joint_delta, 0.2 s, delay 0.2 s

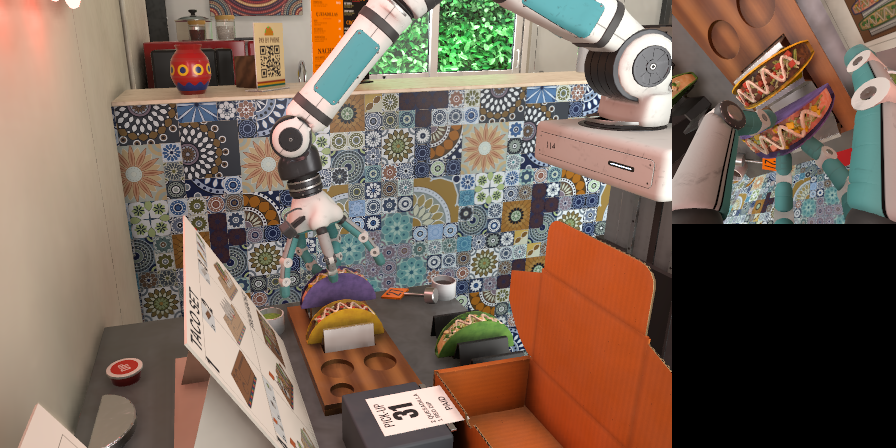R joints 8 53 86 5 54 79, 601 -57 953, -22 10 -97, -2 -100 -10, 36, tips 0 -26 146, 89 -29 145, 16 21 146, -16 21 147, -89 -29 145. Torso joints 832. Base. Camera 819 860 1360, -23 -92 -32, -97 25 -2

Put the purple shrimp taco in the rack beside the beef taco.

R500503501503493497485t500507497i500500500m499495498r502494497l500500500
